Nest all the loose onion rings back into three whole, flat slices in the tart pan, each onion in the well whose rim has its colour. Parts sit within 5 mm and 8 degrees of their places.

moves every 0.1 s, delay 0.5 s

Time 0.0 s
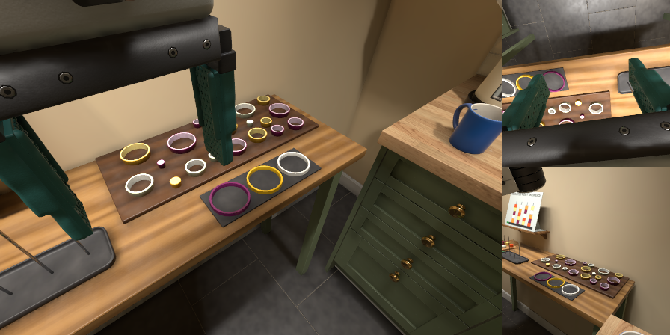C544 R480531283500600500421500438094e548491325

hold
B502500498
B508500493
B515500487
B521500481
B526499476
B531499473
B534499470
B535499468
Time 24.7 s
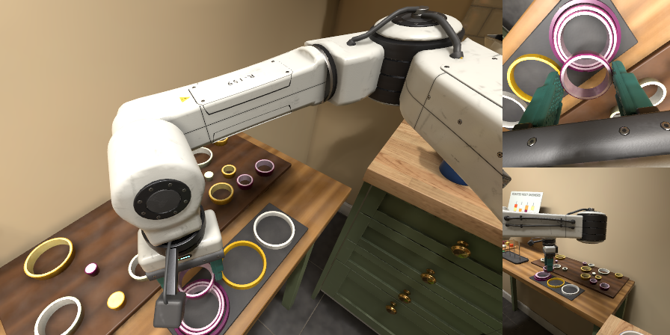C543 R478603284500600500405500468059e547534329

hold
R500505500
R501509500
R501511499
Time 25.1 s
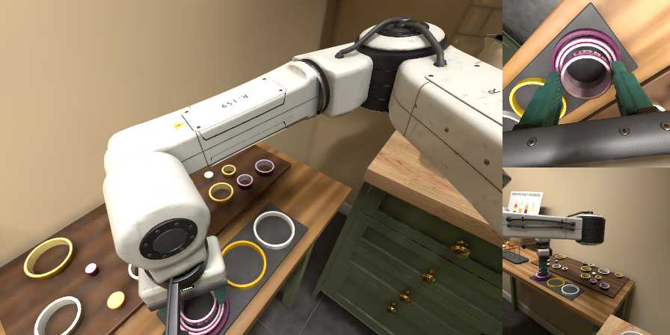C543 R479606280500600500405500467059e545536329

R500509499500500500510
R499505500500500500505
R500502501
hold
hold
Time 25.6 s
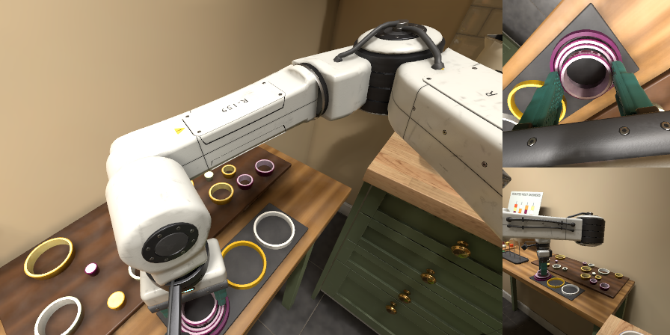C543 R479609280500600500405500467059e545537329

hold
hold
hold
R500491501
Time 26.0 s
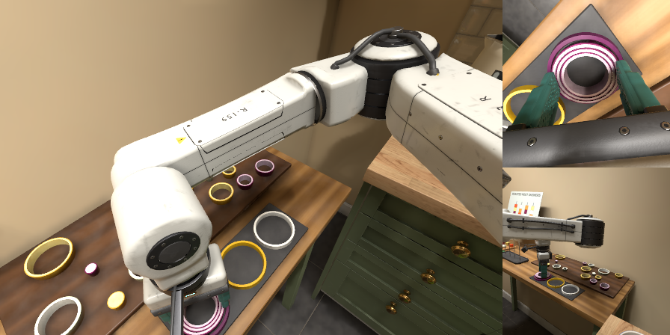C543 R479611280500600500405500467069e545538329

R502483504500500500494
R507480517
R512484532
R515490542
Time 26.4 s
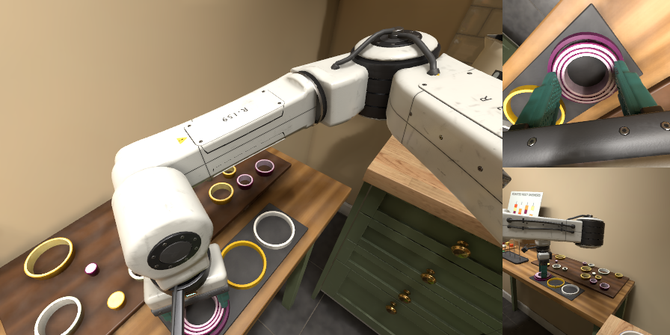C543 R479611280500600500405500467064e545538329

R516495546e539498499
R517498548e536502498
R518500548
R518501547
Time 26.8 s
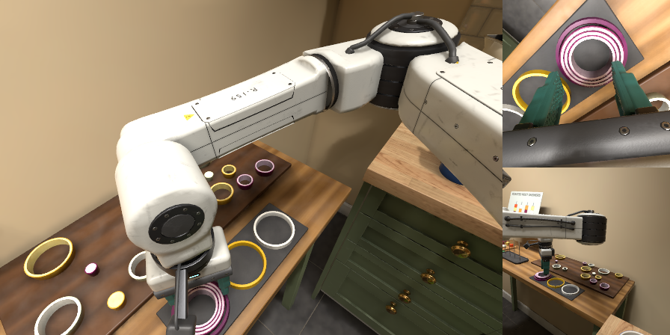C543 R482604288500600500405500468058e552533329

R518501547
R517499548
R517499548
R517499548
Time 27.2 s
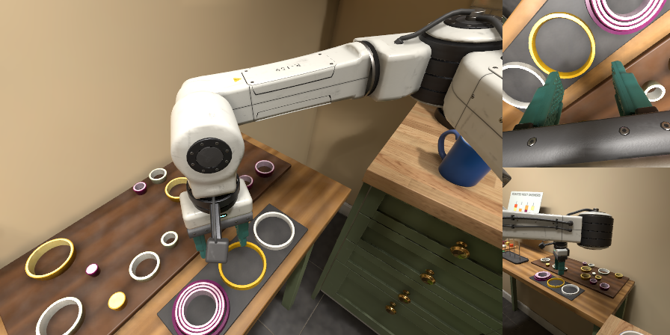C544 R490602310500600500406500467058e569532332

R517499548
R517500548
R517502546
R516503541
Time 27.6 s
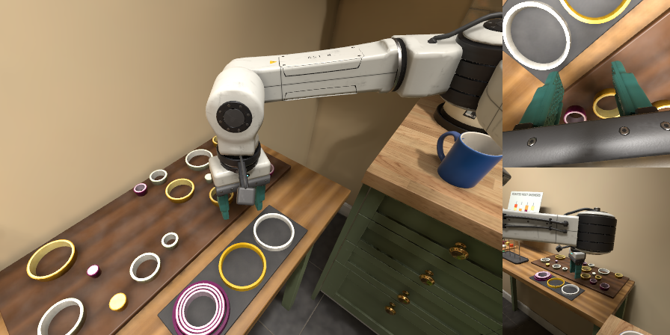C544 R497603331500600499406500466058e578533330

R513503534
R508505524
R505506514
R502504506
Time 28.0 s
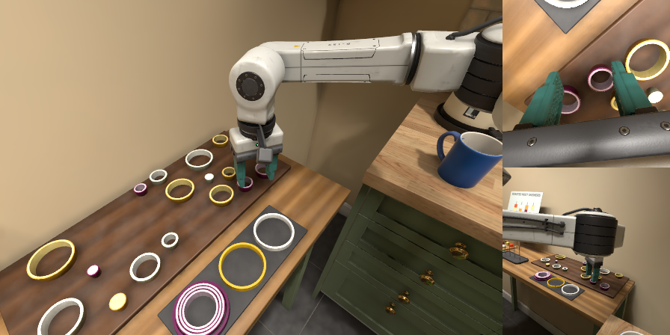C544 R504603351500600499406500466058e582533329

hold
hold
hold
R500505500
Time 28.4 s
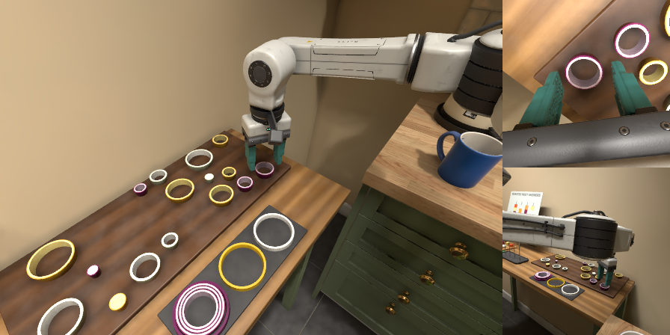C544 R508605363500600500406500466058e582535329

R500510500
R500512500
R500509500
hold
R500501500
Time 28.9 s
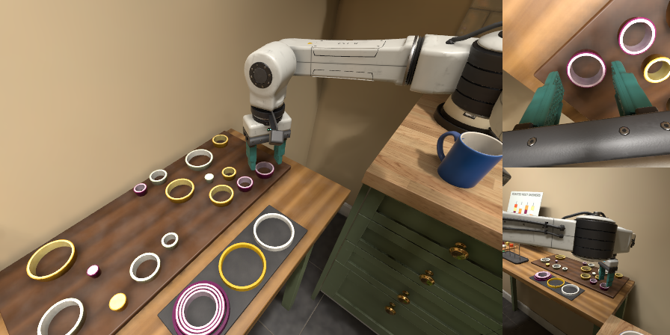C544 R508606363500600500406500467058e582535329

R500500500500500500488
hold
hold
R500500500
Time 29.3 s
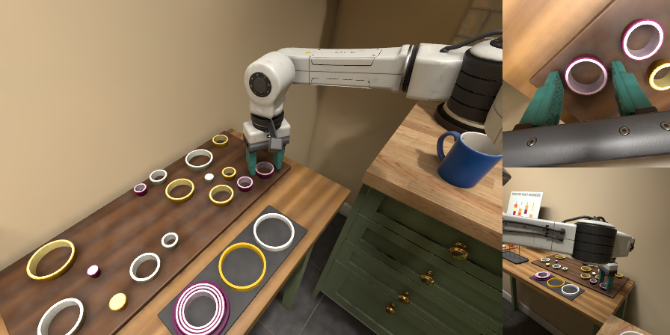C544 R508610363500600500406500467058e581537329

hold
hold
hold
hold
R500491499
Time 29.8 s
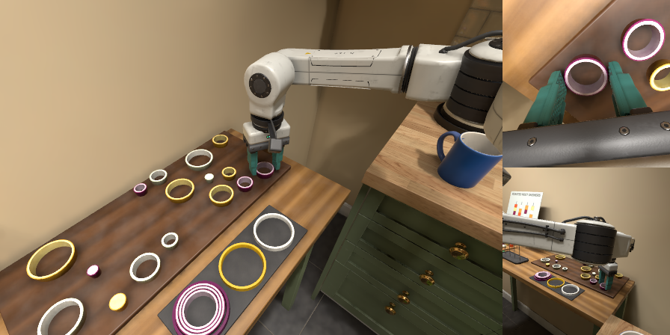C544 R508611363500600500406500467049e581537329

R499481497
R494478484500498500500
R489482469500496500500
R485488458500495500500
R484493453500495500500
R482498451499496500500
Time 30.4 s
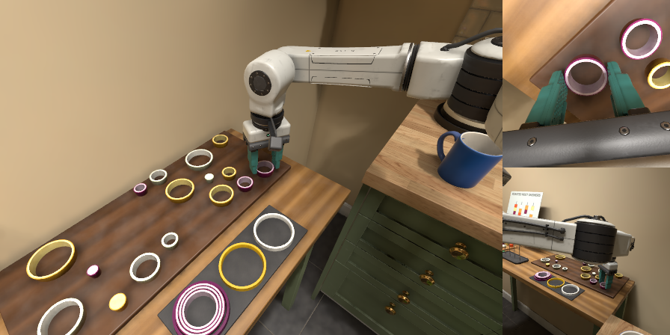C544 R507607363500600500406500467049e582535329

R482500451499496500500
R482500451500495500500
R482499451500495500500
R482499451499496500500
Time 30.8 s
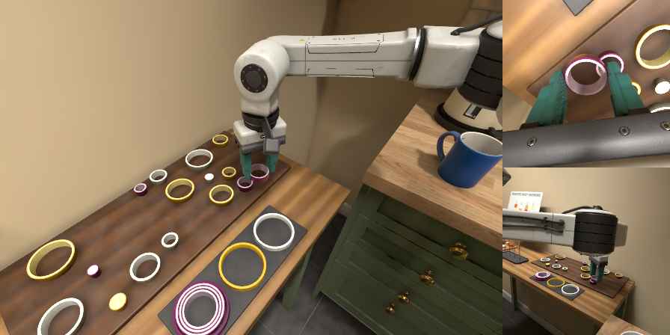C544 R502601346500600501408500460049e582531329

R483500451499496500500
R483500450500495500500
R482500451500495500500e467503504
R482501451500495500500e463505503
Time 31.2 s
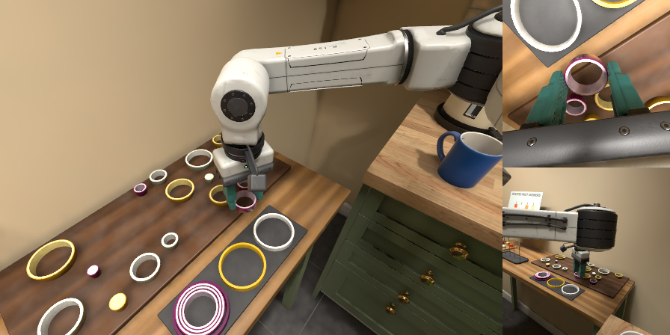C544 R495601325500600501411500455049e576530330

R483502452499495500500e463505502
R485505458499496500500e464507500
R488508466500496500500
R492510477500497500500
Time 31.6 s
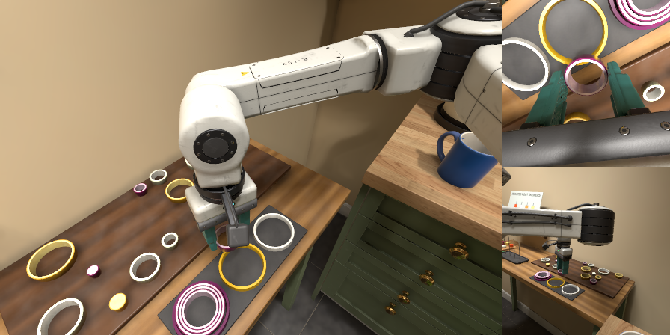C544 R487601304500600501414500449049e564530332

R496509487500498500500
R498506495
hold
hold
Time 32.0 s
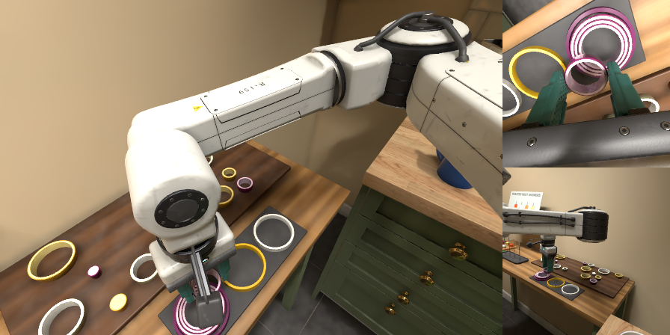C544 R481604286500600500418500443049e548533332

hold
R500505500
R501510500
R501511500
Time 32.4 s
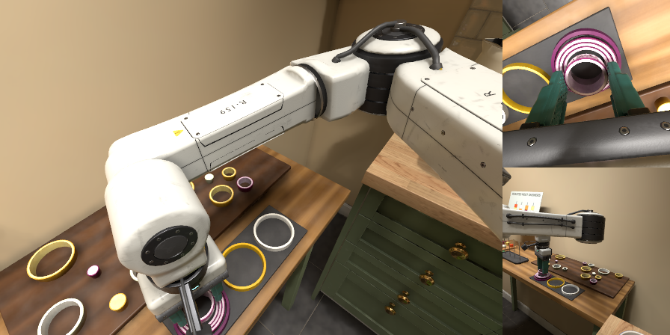C544 R480607283500600500419500442049e545535332

R500509500500500501510
R500505500500500501505
R500502500500500500500
hold
hold
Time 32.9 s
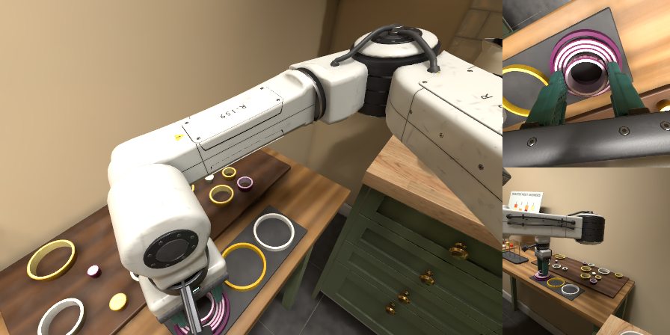C544 R480609283500600500419500442049e545537332

hold
hold
hold
R501490501
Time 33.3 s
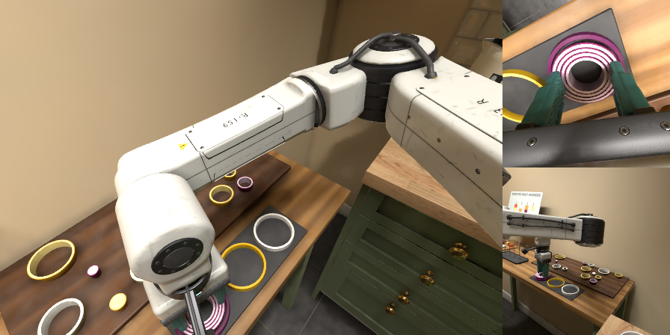C544 R480611283500600500419500442054e545538332

R502481506500500500491
R505480521
R509485537
R512491549
R514496553
R514499554
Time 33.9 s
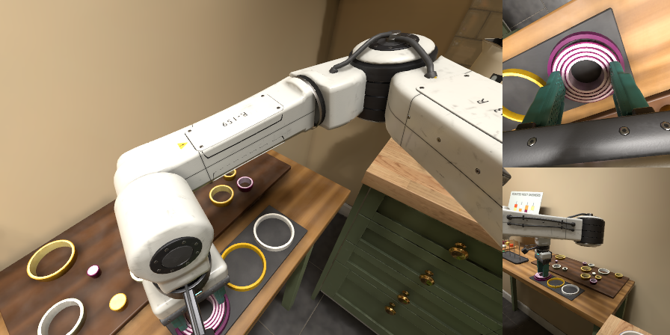C544 R480609283500600500419500442054e546535332

R514499554e528503497
R513500554
R513500554
R513500554
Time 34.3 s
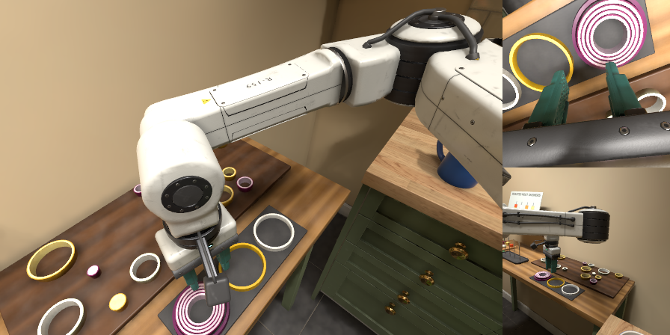C544 R484603300500600500419500442045e561531332

R513501553
R512502547
R510503539
R507505527
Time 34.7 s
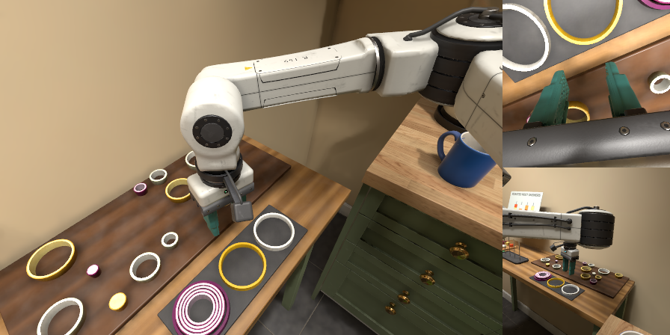C544 R489603323500600500419500442045e571532331

R504506516
R501504507
R500502502
hold
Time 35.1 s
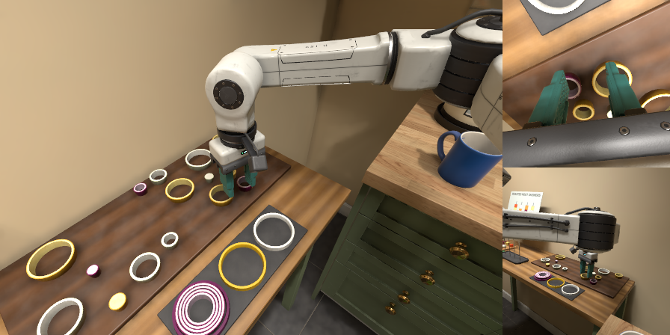C544 R494603345500600500419500442045e575533331

hold
R500505500
R500510500
R500511499
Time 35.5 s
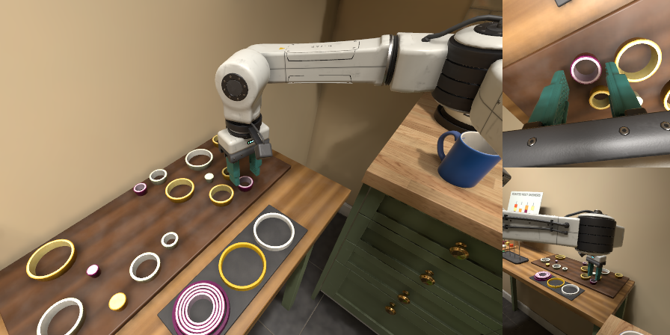C544 R496605351500600500419500442045e575534331

R500509499
R500505500
hold
hold
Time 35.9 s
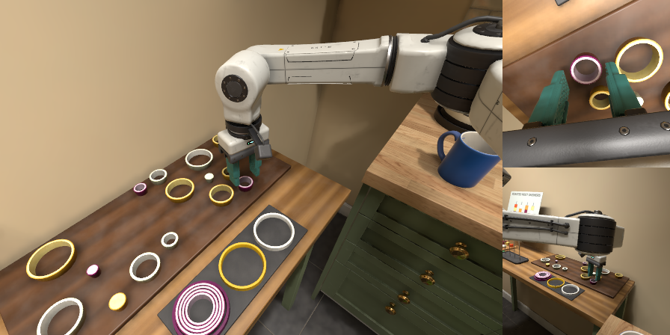C544 R496607351500600500419500442045e574535331

R500499500500500500491
hold
R500500500
hold
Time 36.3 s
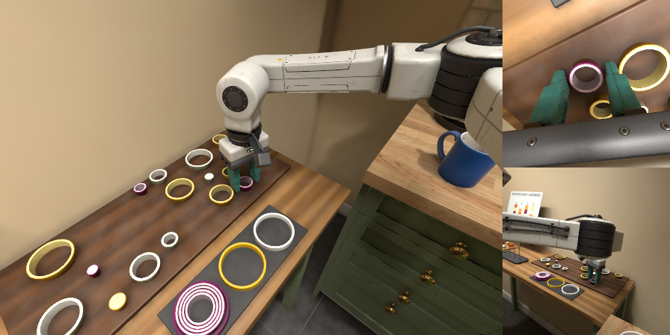C544 R496610351500600500419500442045e574536331

hold
hold
R500490499
R499480495
R495477480
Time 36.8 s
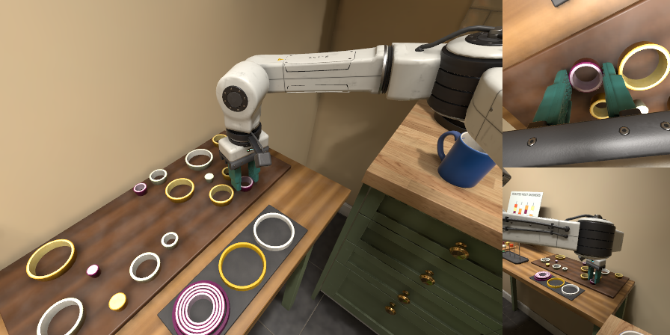C544 R496610351500600500419500442038e574536331

R492483463500499500500
R489489452500498500500
R487495447
R486499444500498500500
R486500444
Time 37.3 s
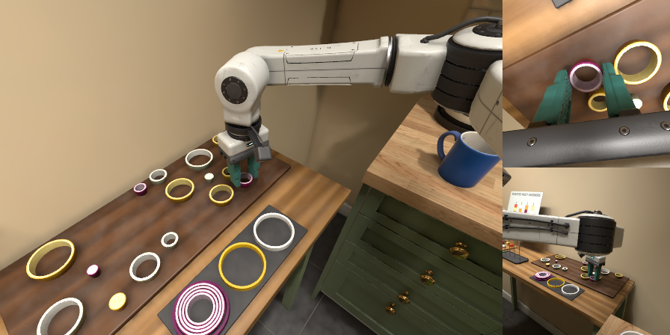C544 R495604347500600500419500442038e575532331

R486499444499499500500
R486499444499498500500
R487501444e467505502
R487502445e463507501
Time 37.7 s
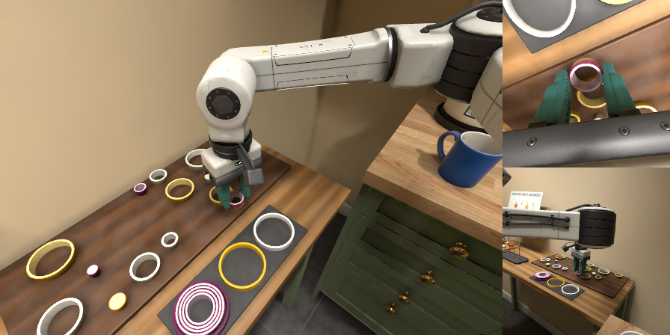C544 R490601325500600501420500440038e571530331

R488505452499498500500
R490507461
R494510474
R497510485500499500500
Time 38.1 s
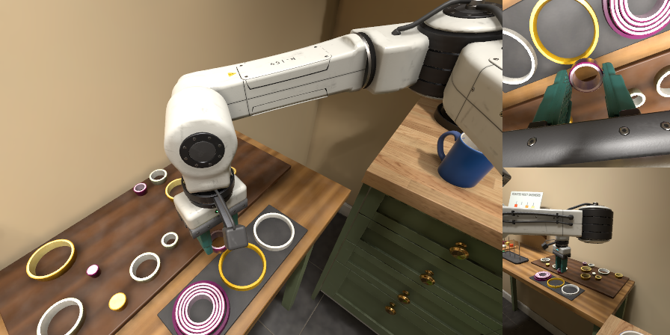C544 R485601301500600501422500438038e560530332

R499506494
R499502498
hold
hold
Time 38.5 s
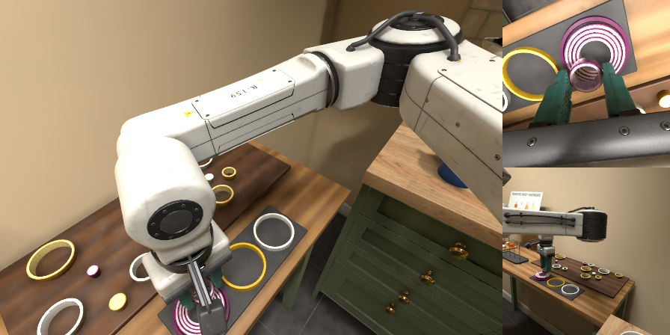C544 R481605284500600500423500437038e547533332

R500504500
R500509500
R500511500
R501510500500500500506
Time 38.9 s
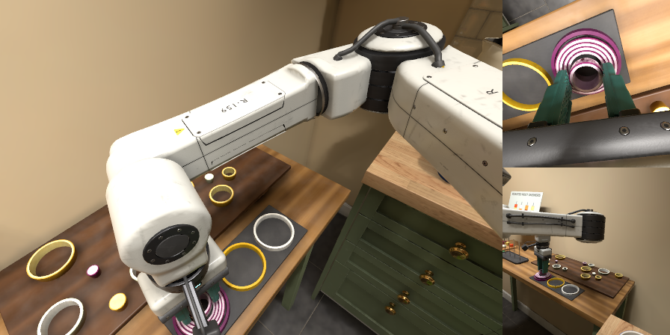C544 R480606283500600500423500436038e545534332

R501506500
R500502500
hold
hold
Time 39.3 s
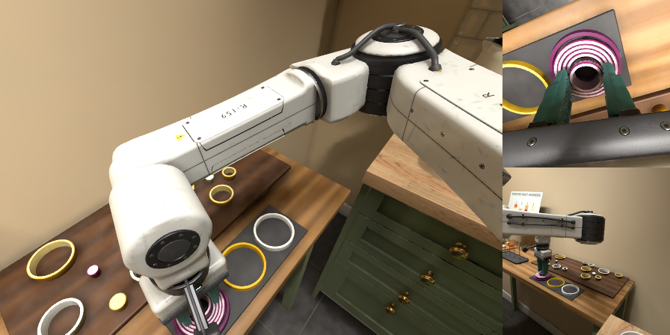C544 R480609283500600500423500436038e545536332

hold
hold
R499490501
R497481504500500500491
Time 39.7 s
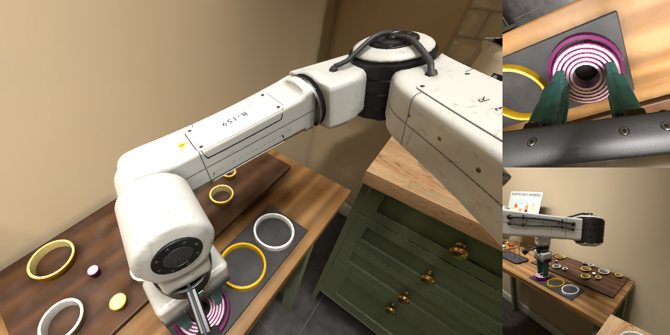C544 R480611283500600500423500436044e545537332

R489479516502499501500
R480483529503497502500
R473489538503496503500
R470495542503496503500
R469498544504496504500
R469499544504496504500
